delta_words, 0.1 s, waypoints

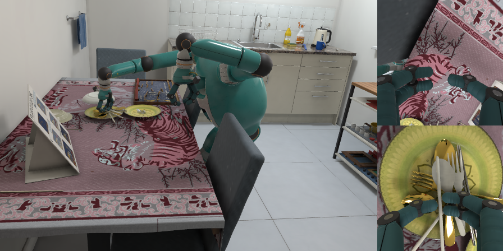R -439 655 1726, -8 98 19, 43 -14 89, 7, tips 0 -13 129, 12 11 130, -12 12 131. L 0 401 1168, 0 100 0, -79 0 -61, 21, tips 0 20 130, 12 -18 130, -12 -18 130. Base. Camera 690, 2 38 92, 100 -6 0

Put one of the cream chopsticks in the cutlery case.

R up 1 close 5t500502500i500497500m500498500 L open 1t500501500i500500501m500500501 B500500500
